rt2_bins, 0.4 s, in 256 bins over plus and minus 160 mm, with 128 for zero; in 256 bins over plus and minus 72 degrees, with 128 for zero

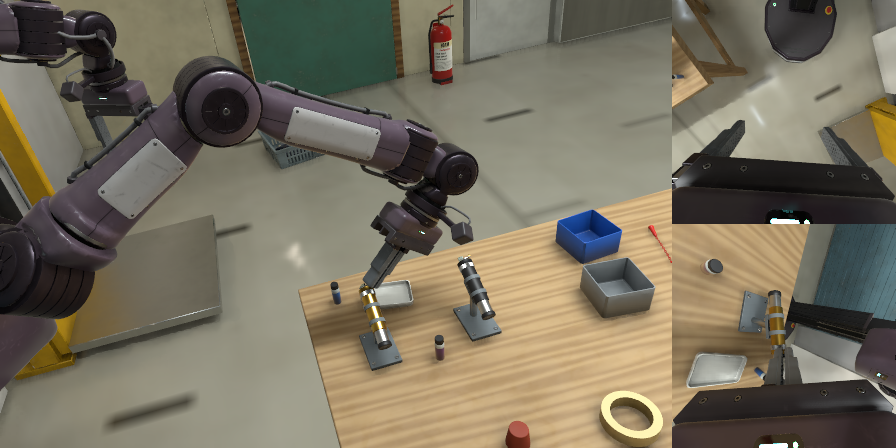R 353 -547 117, -49 51 -71, -63 36 69, 3. L 437 -81 288, 0 0 -100, 0 100 0, 110. Camera -242 -786 677, 74 36 -57, 34 -93 -15

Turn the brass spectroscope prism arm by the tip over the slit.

0 125 130 130 110 115 118 244 128 128 128 128 128 128 0
